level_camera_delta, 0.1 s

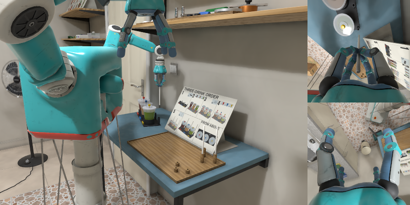R -19 22 531, 0 100 0, 62 0 78, 126, tips 0 -73 123, 72 0 123, 0 72 123, -72 0 123. L 40 274 1479, 0 100 0, 69 0 73, 0, tips 0 7 121, 8 0 121, 0 -7 122, -6 0 121. Base. Camera 549, 0 25 97, 100 0 0

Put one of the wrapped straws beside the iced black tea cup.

R500500500r500500500 L484494551500493500499t500474479i466500467m500535465r535500466 B500500500
